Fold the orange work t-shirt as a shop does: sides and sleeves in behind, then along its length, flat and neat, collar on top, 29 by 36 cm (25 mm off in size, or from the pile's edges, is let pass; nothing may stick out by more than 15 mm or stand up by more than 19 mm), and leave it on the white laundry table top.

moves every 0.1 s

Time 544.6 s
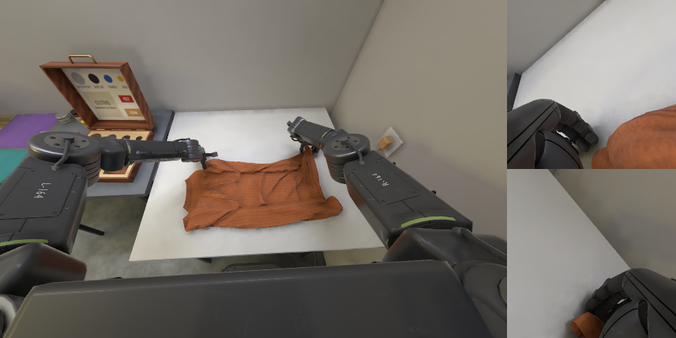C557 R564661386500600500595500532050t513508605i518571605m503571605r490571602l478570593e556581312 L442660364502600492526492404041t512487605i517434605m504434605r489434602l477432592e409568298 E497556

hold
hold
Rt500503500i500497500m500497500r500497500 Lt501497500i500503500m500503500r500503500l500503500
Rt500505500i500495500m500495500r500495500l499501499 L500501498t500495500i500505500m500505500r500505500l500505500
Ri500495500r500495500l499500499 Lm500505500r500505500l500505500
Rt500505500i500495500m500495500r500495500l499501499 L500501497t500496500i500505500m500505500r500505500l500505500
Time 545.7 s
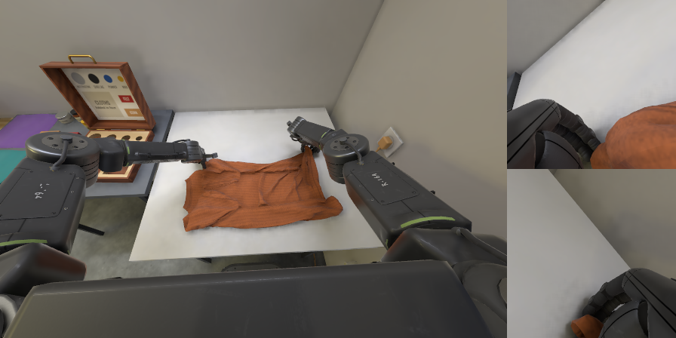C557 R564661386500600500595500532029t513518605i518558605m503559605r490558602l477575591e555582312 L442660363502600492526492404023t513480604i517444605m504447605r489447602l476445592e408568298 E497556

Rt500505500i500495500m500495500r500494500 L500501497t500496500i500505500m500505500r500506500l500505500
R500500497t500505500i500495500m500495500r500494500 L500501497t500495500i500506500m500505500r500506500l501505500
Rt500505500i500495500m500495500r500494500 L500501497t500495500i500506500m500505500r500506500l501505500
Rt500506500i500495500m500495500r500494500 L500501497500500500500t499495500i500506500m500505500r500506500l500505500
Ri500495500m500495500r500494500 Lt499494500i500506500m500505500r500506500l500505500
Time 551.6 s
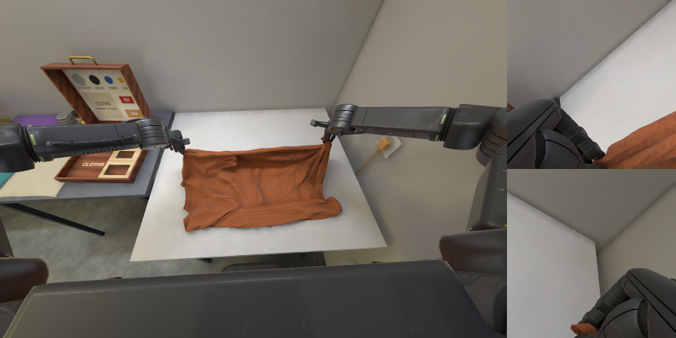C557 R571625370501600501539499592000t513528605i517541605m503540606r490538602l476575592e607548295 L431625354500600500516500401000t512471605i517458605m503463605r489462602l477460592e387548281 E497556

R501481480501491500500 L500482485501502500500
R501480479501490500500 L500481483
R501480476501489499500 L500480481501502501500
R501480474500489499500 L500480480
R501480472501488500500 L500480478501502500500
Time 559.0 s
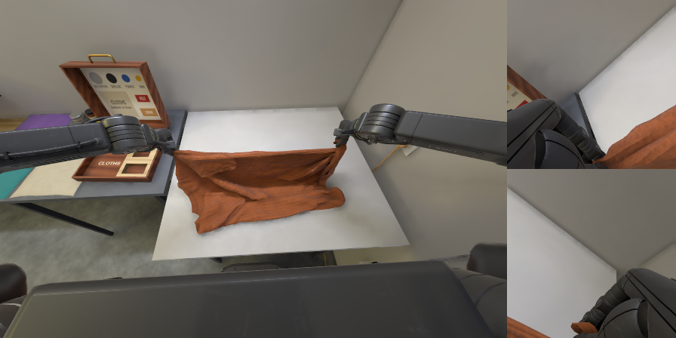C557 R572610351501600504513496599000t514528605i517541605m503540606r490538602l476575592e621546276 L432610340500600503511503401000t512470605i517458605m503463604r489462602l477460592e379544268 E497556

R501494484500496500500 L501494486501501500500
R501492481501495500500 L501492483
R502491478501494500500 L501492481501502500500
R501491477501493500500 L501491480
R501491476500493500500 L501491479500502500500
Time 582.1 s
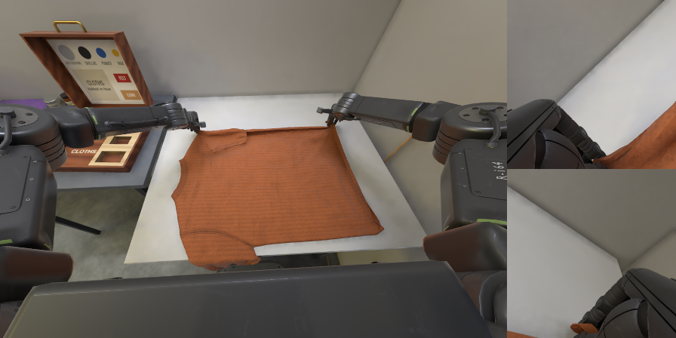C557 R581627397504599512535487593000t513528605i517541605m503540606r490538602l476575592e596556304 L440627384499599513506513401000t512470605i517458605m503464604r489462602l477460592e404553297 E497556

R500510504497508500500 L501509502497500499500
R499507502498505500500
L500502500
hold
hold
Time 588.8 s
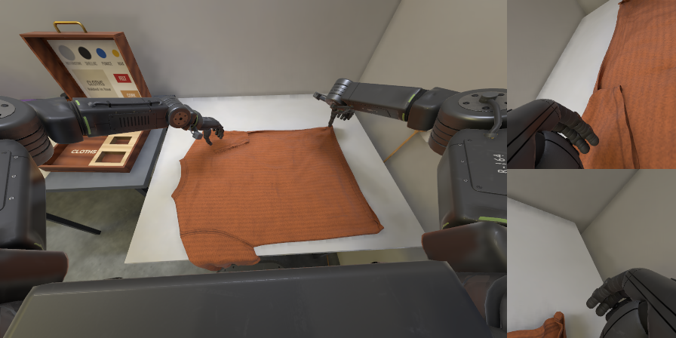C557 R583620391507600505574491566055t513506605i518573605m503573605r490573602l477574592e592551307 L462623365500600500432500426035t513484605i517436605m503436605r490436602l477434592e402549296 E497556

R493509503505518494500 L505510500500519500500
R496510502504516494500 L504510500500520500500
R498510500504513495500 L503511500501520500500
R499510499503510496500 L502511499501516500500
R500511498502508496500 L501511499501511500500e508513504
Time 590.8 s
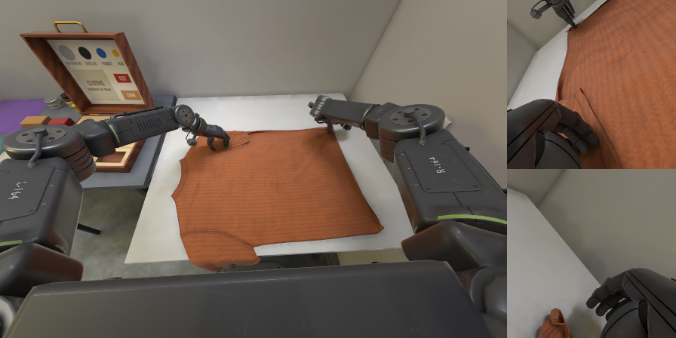C557 R590632392523597509590476536055t513506605i518573605m503573605r490573602l477574592e577563313 L464634366500600500409500458037t513486604i518436605m504437605r490436602l477434592e407564298 E497556

R515499500
R516499499
R517500499
R517499499
R517499500 Lm499499500
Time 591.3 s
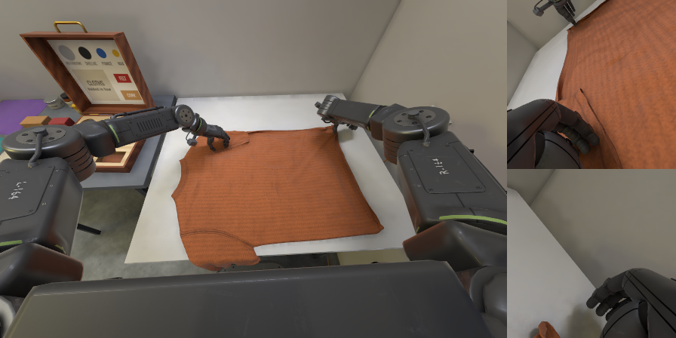C557 R597632393523597508590476536055t513506605i518573605m503573605r490573602l477574592e580563312 L464634366500600500409500457037t513485604i518436605m504437605r490436602l477434592e407564298 E497556

R518499500
R518499500 Lm499499501
R518499500 Li499500500
R517499500
R515499500
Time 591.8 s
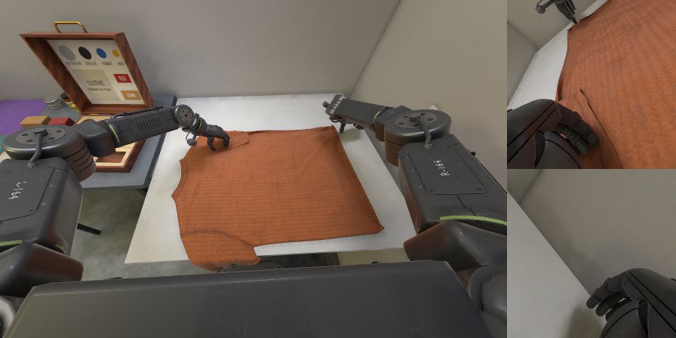C557 R604632394523597508590476536055t513506605i518573605m503573605r490573602l477574592e581565311 L464634366500600500409500458037t513485604i517436605m503437605r490436602l477434592e407564298 E497556

R512498500
R510496500500500501500 Lm500499500
R508492500500500502500
R507488500 Lm501499500
R505485500499500502500 Li501500500
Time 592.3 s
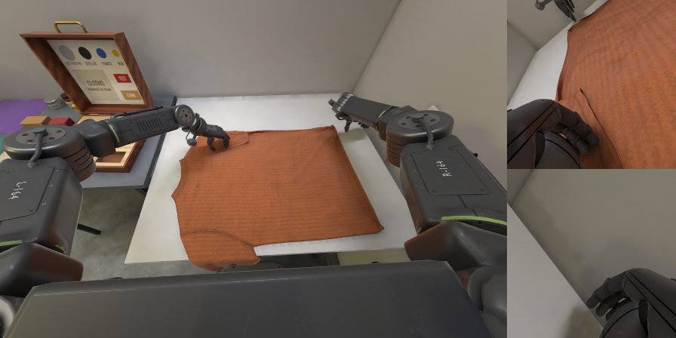C557 R609630394521597508591477536055t513506605i518573605m503573605r490573602l477574592e582564311 L464634366500600500409500458037t513485604i517436605m503437605r490436602l477434592e407564298 E497556

R504483500
R504483499499500502500
R503484499
R502485499
R501490499500500501500
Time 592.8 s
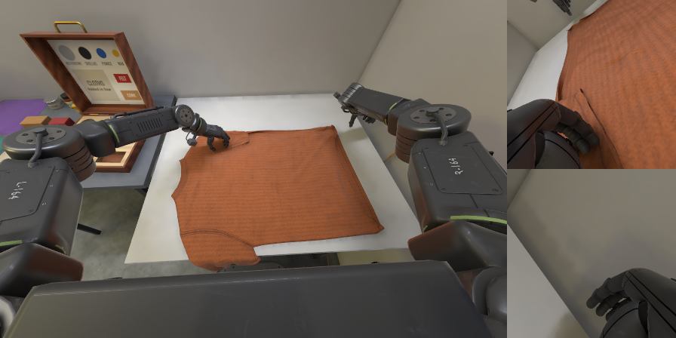C557 R611624395519598507591480536055t513506605i518573605m503573605r490573602l477574592e584560310 L464634366500600500409500458037t513486604i518437605m504437605r490436602l477434592e407564298 E497556

R500495498 Li500499501
hold
Lm499499500
hold
hold
R494498498 Lm500499501
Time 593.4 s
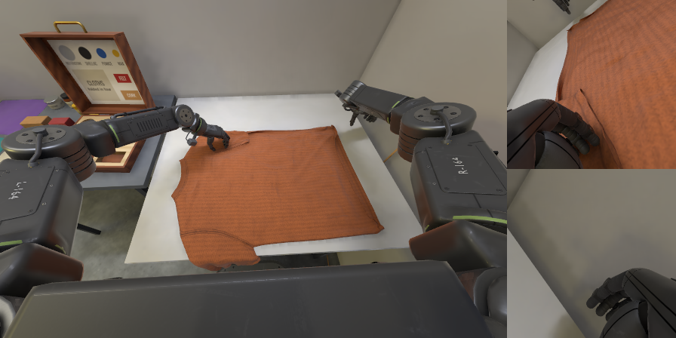C557 R611623395518598507591480536055t513506605i518573605m503573605r490573602l477574592e585560310 L464634366500600500409500458037t513486604i518436606m503436605r490436602l477434592e407564298 E497556

R488498497501500499500 Li499500500
R482497496501500498500 Li499500499
R480497495501499497500
R479498495501499497500
R480500496501499497500 Li500499500
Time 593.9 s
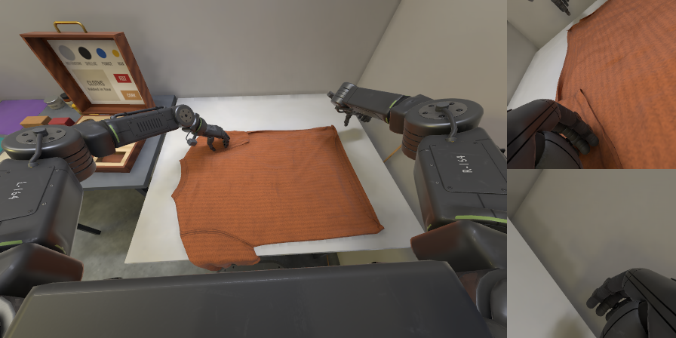C557 R604622394521597508590477537055t513506605i518573605m503573605r490573602l477574592e585558310 L464634366500600500409500458037t513486604i517437605m503436606r490436602l477434592e407564298 E497556

R482502496501500498500
R485506496 Li501499500
R488512497 Lm500499500
R491516497 Li501500500
R493518498
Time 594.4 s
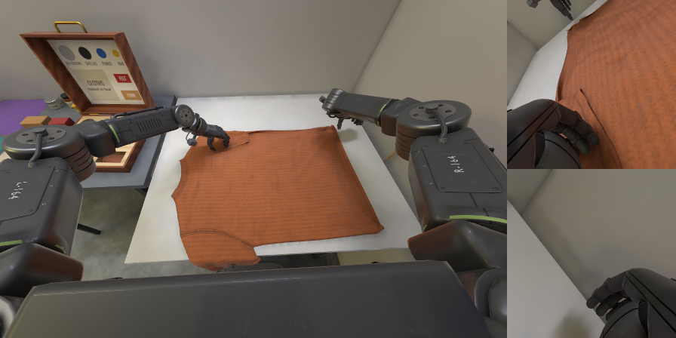C557 R598626393523597509590475536055t513506605i518573605m503573605r490573602l477574592e583559311 L464634366500600500409500458037t513485604i518436605m503436605r490436602l477434592e407564298 E497556

R495517497
R498513494
R499508489
R500504484
R501502481 Li500500501
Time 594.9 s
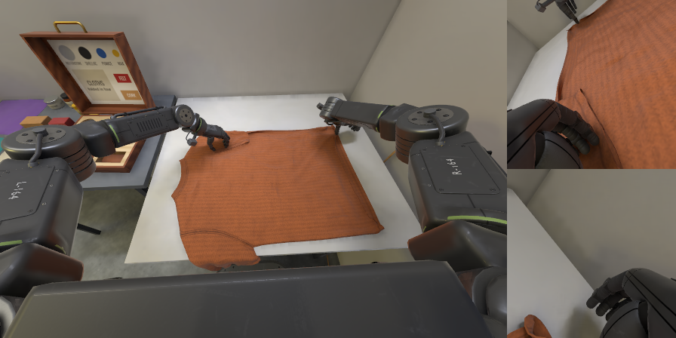C557 R597631389523597509590475536055t513506605i518573605m503573605r490573602l477574592e584561310 L464634366500600500409500458037t513486604i518436605m503436605r490436602l477434592e407564298 E497556

R501502478500499500500e517489492 Lm501499500
R501501476500498500500e519489491 Li499500500
R501499474500497500500
R501499472500497500500 Lm500499500
R501499471500496500500
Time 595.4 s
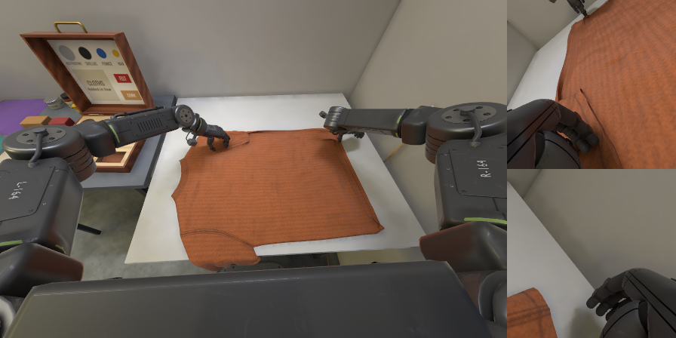C557 R598632380523597511589475539055t513506605i518573605m503573605r490573602l477574592e594557306 L464634366500600500409500458037t513486604i517436605m504436605r490436602l477434592e407564298 E497556

R501500470
R501500470499497500500
R501500470499496500500
R501499471499496500500
R501499472500496500500 Li501500500m499500500
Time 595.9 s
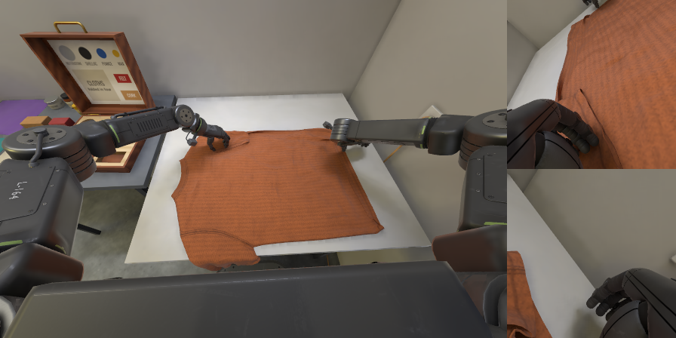C557 R598632367522597512586475544055t513506605i518573605m503573605r490573602l477574592e603554299 L464634366500600500409500458037t513486604i517436605m504436605r490436602l477434592e407564298 E497556

R501499472500497500500 Lm499500501
R501499474500497500500
R501499476
R501500478499498500500e510495490
R501500480499498500500e508495492 L499500499
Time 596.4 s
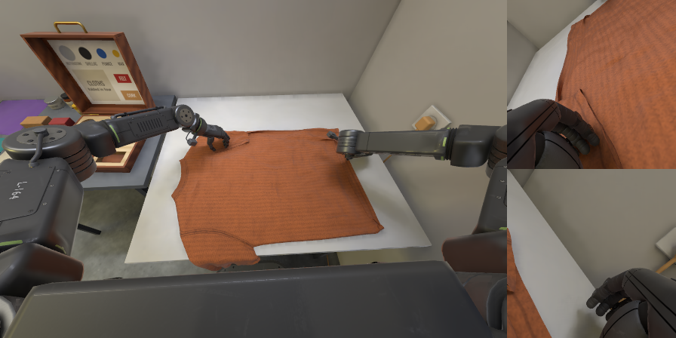C557 R599632356522597512584475548055t513506605i518573605m503573605r490573602l477574592e610552292 L464634366500600500409500458037t513486604i518437605m503437606r490436602l477434592e407564298 E497556

R500500484500498500500e506494494
R500500489e504496496 Lm500499500
Re501497499
Li499500501
hold
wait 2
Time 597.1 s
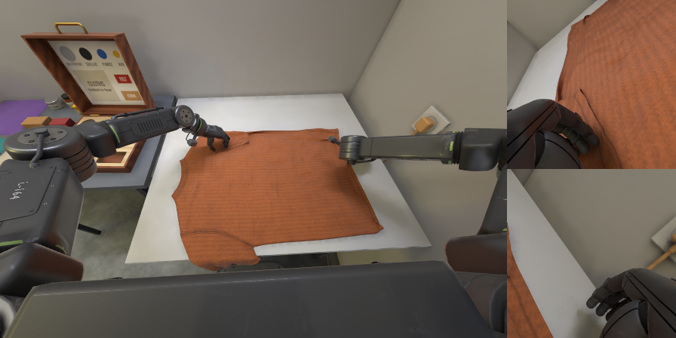C557 R599632353522597513583475549055t513506605i518573605m503573605r490573602l477574592e612551290 L464634366500600500409500458037t513485604i517437606m503436605r490436602l477434592e407565298 E497556

Li500499499
R499498500
Lm501500500
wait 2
R499495502500499500500
R497491504500498500500 Li501500500
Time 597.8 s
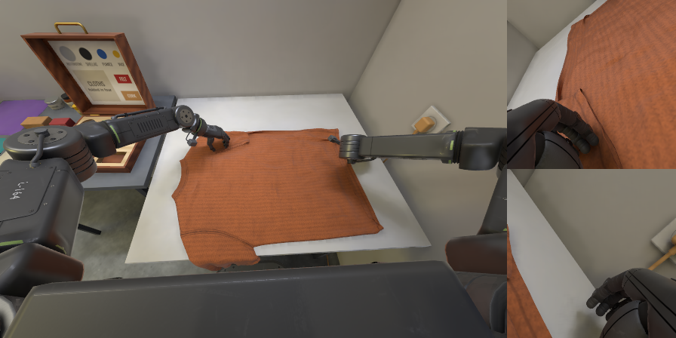C557 R599632354522597513583475549055t513506605i518573605m503573605r490573602l477574592e612551290 L464634366500600500409500458037t513485604i517436605m504436605r490436602l477434592e407565298 E497556

R496486507500497501500
R495484508500497501500 Lm499500500
R495485511500497500500
R495488513500497500500
R495492516500497500500
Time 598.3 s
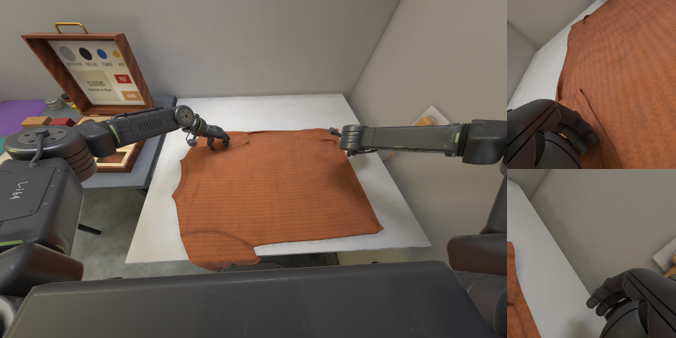C557 R597626358520597513581476553055t513506605i518573605m503573605r490573602l477574592e611549291 L464634366500600500409500458037t513485604i518436605m503436605r490436602l477434592e407565298 E497556

R495495519500497500500
R494497522 Li499501500
R494498525500498500500
R493499527
R492498528500498500500
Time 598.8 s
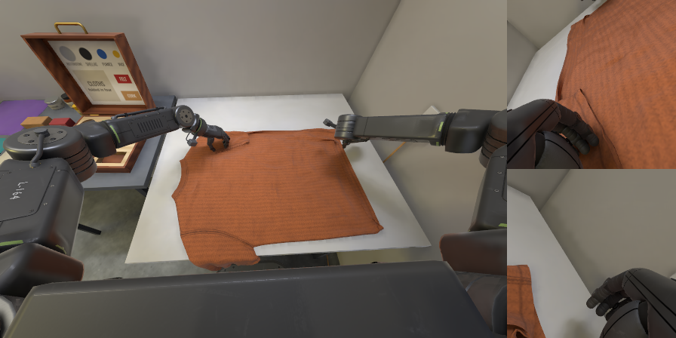C557 R595625369520597514580476556055t513506605i518573605m503573605r490573602l477574592e606549296 L464634366500600500409500458037t513485604i517437605m503436605r490436602l477434592e407565298 E497556

R492498528
R493498527501498500500 Li500500501
R494499525501498500500 Lm501500500
R494499523
R495503519
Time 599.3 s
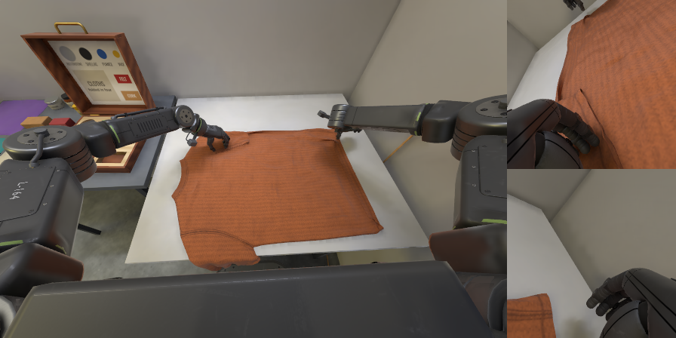C557 R592625380519597514578476558055t513506605i518573605m503573605r490573602l477574592e599550302 L464634366500600500409500458037t513485604i517437606m504436605r490436602l477434592e407564298 E497556

R496506517
R497510514
R497513512 Li501500499
R498513510
R498512507 Lm499500500
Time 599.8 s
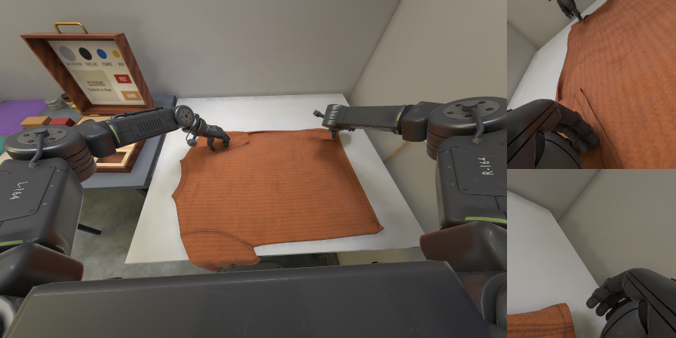C557 R591630386519597514578476558055t513506605i518573605m503573605r490573602l477574592e593555306 L464634366500600500409500458037t513485604i518437605m504436605r490436602l477434592e407564298 E497556

R499508502 Lm499500501
R500505495
R500502490
R500501486
R501500484500499500500e508493495 Li499499500
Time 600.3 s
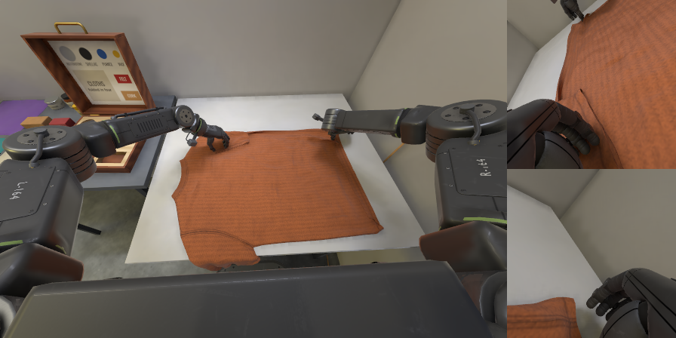C557 R590632384519597515578476558055t513506605i518573605m503573605r490573602l477574592e593556306 L464634366500600500409500458037t513485604i518437605m503436606r490436602l477434592e407564298 E497556

R501500483500497500500e510493494
R501499481
R500499480500497500500
R501499480500497500500 Li500500501
R501499479500496500500
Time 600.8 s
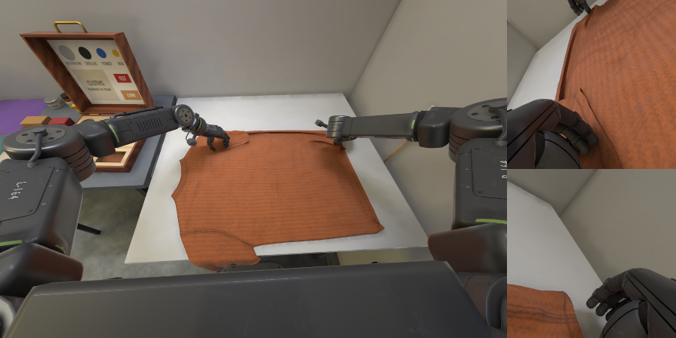C557 R591632376519597516575475561055t513506605i518573605m503573605r490573602l477574592e599552302 L464634366500600500409500458037t513485604i517436605m503436606r490436602l477434592e407564298 E497556

R501500479500496500500 Lm500500499
R500500478500496500500
R500499479500496500500
R500499479499496500500
R501499480499497500500
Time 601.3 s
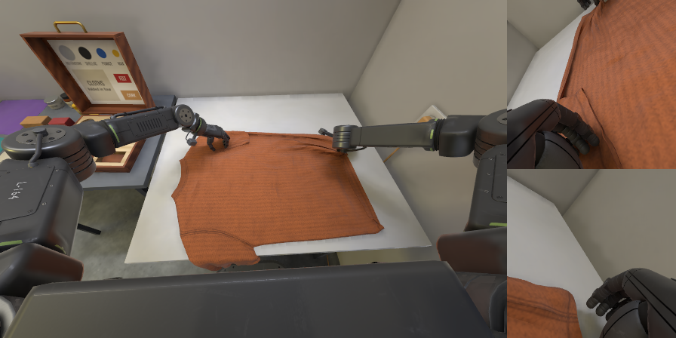C557 R591632368518597517571476566055t513506605i518573605m503573605r490573602l477574592e605551297 L464634366500600500409500458037t513485604i517436606m503436605r490436602l477434592e407564298 E497556

R501500481500497500500 Li500500499m501500500
R500500483500497500500
R500499484
R499499486500498500500 Li501500500m500500501
R500499488500498500500
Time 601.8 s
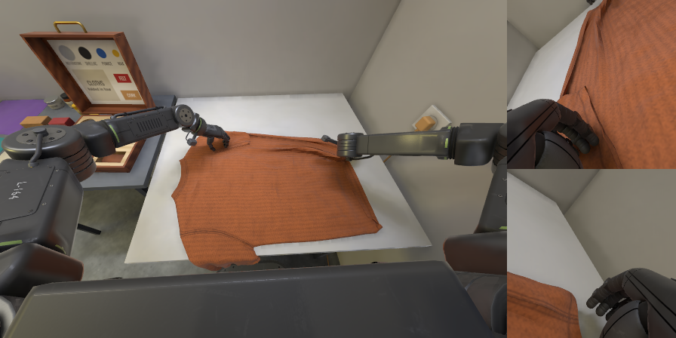C557 R592632361517597517569476568055t513506605i518573605m503573605r490573602l477574592e610550292 L464634366500600500409500458037t513485604i518436605m504436605r490436602l477434592e407564298 E497556

Rt499499500
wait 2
Li499499500
hold
Lm499499500
Rt500501499
hold
Li500500501
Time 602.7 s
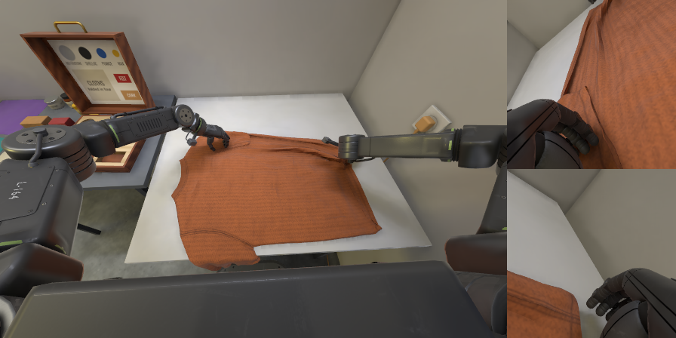C557 R592632360517597517568476569054t513506604i518573605m503573605r490573602l477574592e611550291 L464634366500600500409500458037t513485604i517436605m503436605r490436602l477434592e407564298 E497556

R500500500t500500501
R500500502500501499500
R500500503
R500499505500502499500
R500499506 Lm501500500
R499499507500502500500t500500499 Li500500499
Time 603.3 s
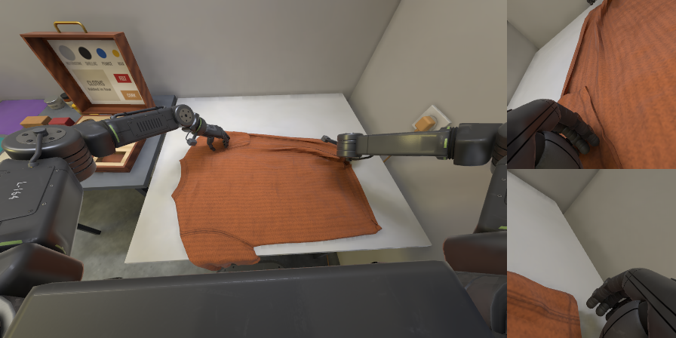C557 R592632361518597517569475568055t513506605i518573605m503573605r490573602l477574592e609551293 L464634366500600500409500458037t513485604i517436606m503436605r490436602l477434592e407564298 E497556

R499499508500502500500
R500499510501503500500 Li501500499
R499499512501503500500
R499499514501503500500 Lm499500500
R499499514500503500500
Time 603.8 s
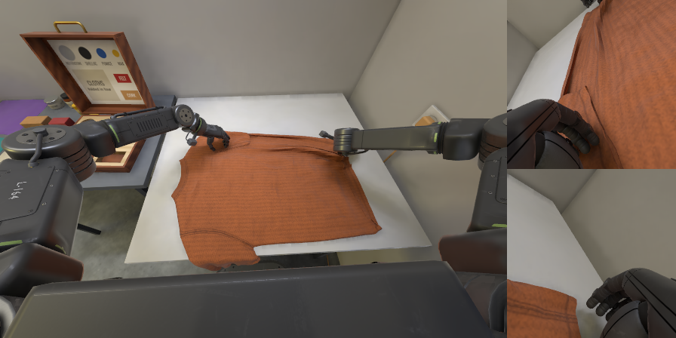C557 R592632366519597517572475565055t513506604i518573605m503573605r490573602l477574592e606551296 L464634366500600500409500458037t513485604i518437605m504436605r490436602l477434592e407564298 E497556

R500499516500503500500 Li500500501
R500499517500503500500
R500499518500503500500
R499499519 Li499500500
R499499520500503500500
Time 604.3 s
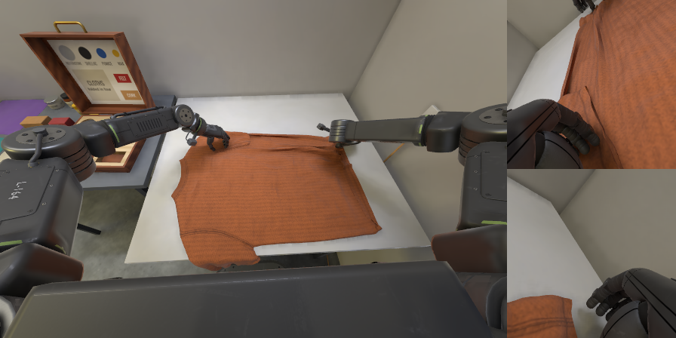C557 R592632374519597515575476562055t513506604i518573605m503573605r490573602l477574592e601552300 L464634366500600500409500458037t513485604i518437606m503436605r490436602l477434592e407564298 E497556

R499499520 Li499499500
R499499520501503500500 Lm500501500
R499499520
R500499518501502499500
R500499517500502499500 Lm501500500
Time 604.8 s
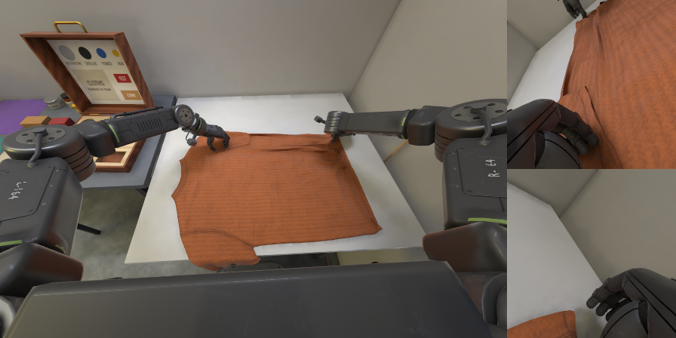C557 R592632383520597515577475559055t513505604i518573605m503573605r490573602l477574592e595555305 L464634366500600500409500458037t513485604i517436606m503437605r490436602l477434592e407564298 E497556

R500498516500502500500
R499499513
R499499508 Li501500499
hold
Rt500500501 Li501500500m500500501
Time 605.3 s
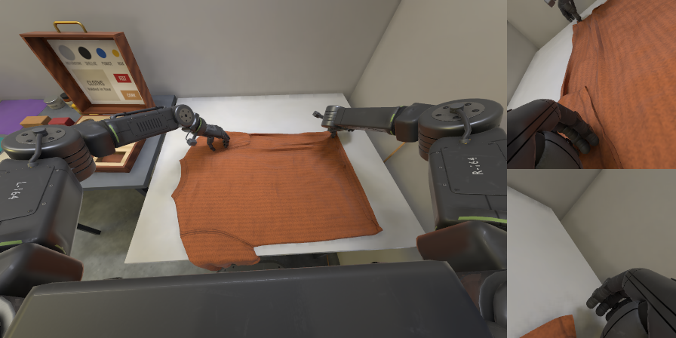C557 R592632388520597514578476557055t513505604i518573605m503573605r490573602l477574592e591556307 L464634366500600500409500458037t513485604i518436605m504436605r490436602l477434592e407564298 E497556

hold
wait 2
R500493499 Lm499500500
R499487498 Li499500500
R498482497
R497482496
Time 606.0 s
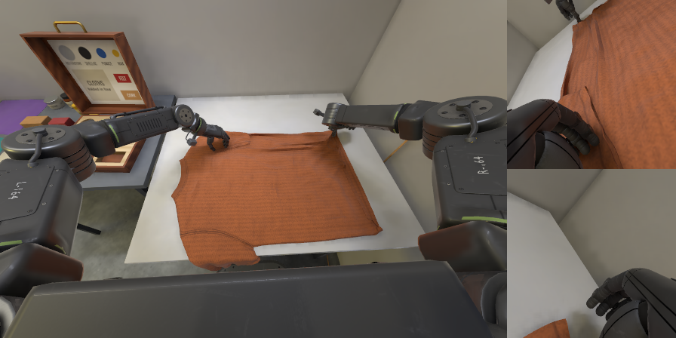C557 R591629388520597515578475558055t512505605i518573605m503573605r490573602l477574592e592554307 L464634366500600500409500458037t513485604i517437605m503437606r490436602l477434592e407564298 E497556

R496486494e503489498
R495492491501500500500
R494496486
R493498481500499500500
R492498476 Lm500500499
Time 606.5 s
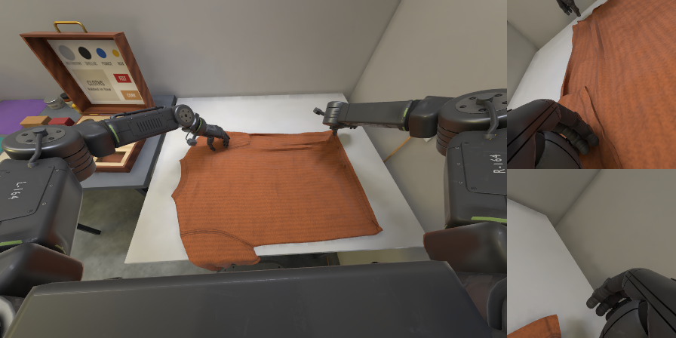C557 R589625384520597516578475558055t512505605i518573605m503573605r490573602l477574592e595551305 L464634366500600500409500458037t513485604i517437605m503437606r490436602l477434592e407564298 E497556

R491498471500498500500
R490499467
R490499464 Li501499500m501499500
R491499463499499500500
R493499463499499500500
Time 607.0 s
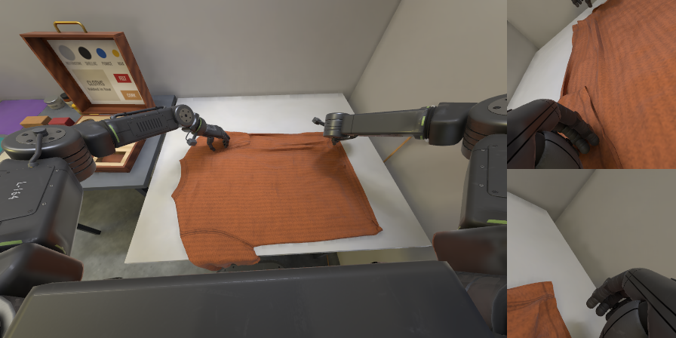C557 R585625370520597516576475559055t512505605i518573605m503573605r490573602l477574592e601548300 L464634366500600500409500458037t513485604i518436605m504436605r490436602l477434592e407564298 E497556

R495499466
R497500469500499500500e508492492 Lm500500501
R499502473e503490496
R500504477e501491498
R501509480e502497498
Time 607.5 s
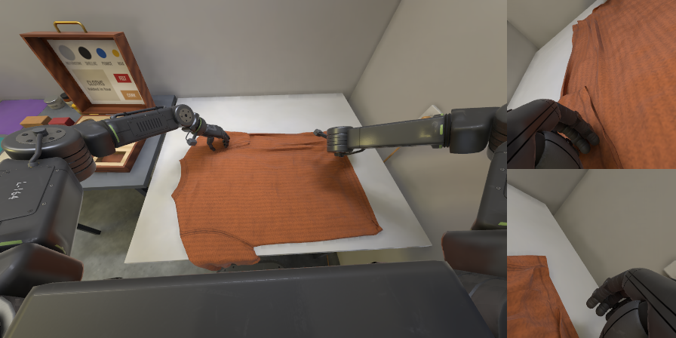C557 R584625358519597517575474560055t512505605i518573605m503573605r490573602l477574592e606545296 L464634366500600500409500458037t513485604i518436605m504436605r490436602l477434592e407564298 E497556

R501512483499500500500e499501501 Li499500500
R502514486 Lm499500500
R501512488
R503509492 Li500500501
R505505496
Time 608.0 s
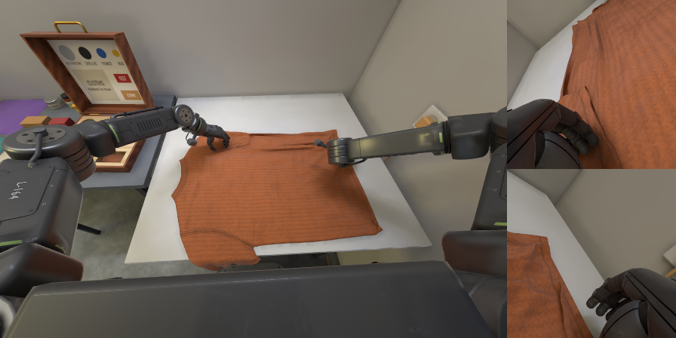C557 R585631352519597516575475561055t512505605i518573605m503573605r490573602l477574592e606546296 L464634366500600500409500458037t513485604i517436605m503436605r490436602l477434592e407564298 E497556

R507502499
R508501500
R510500500
R512500500
R514499500 Li500500499
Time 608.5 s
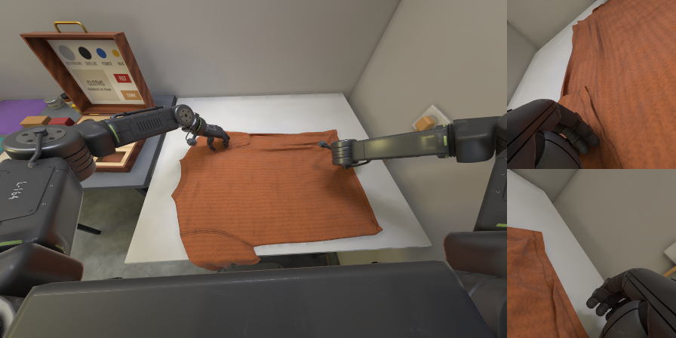C557 R589632352519597516575475561055t512505605i518573605m503573605r490573602l477574592e608547294 L464634366500600500409500458037t513485604i518437606m503436605r490436602l477434592e407564298 E497556

R515499500
R517499501
R518499501 Lm501500500
R518499501
R517499500
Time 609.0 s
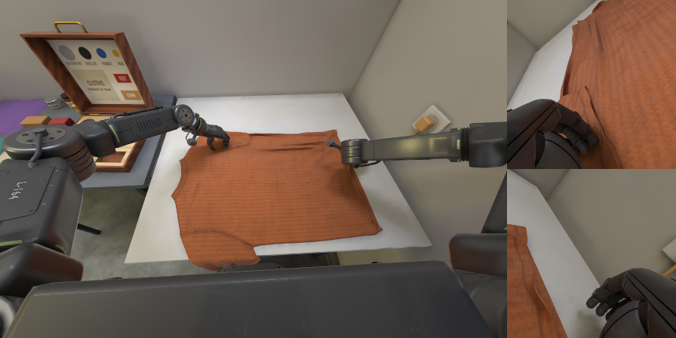C557 R596632353519597516575475561055t512505605i518573605m503573605r490573602l477574592e611547290 L464634366500600500409500458037t513485604i518437605m504436605r490436602l477434592e407564298 E497556

R516499499e509505489
R514499499e508507490
R512499498e508508490
R509498498e506507492
R507494497e507505490
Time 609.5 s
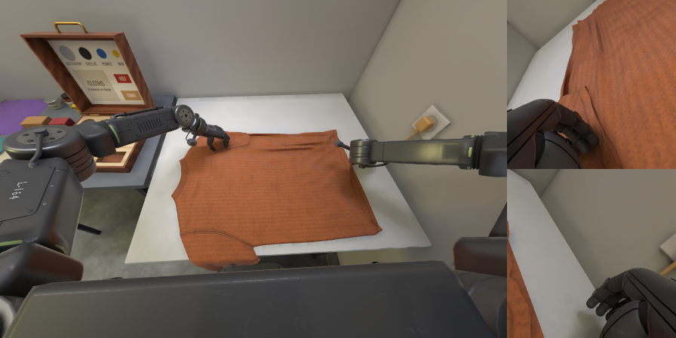C557 R602632353519597516576475561055t512505605i518573605m503573605r490573602l477574592e615549285 L464634366500600500409500458037t513485604i518437605m504436605r490436602l477434592e407564298 E497556

R505491496e508503488 Lm499500500
R504487495 Li500500501m499500501
R503485495
R502484496
R501486496
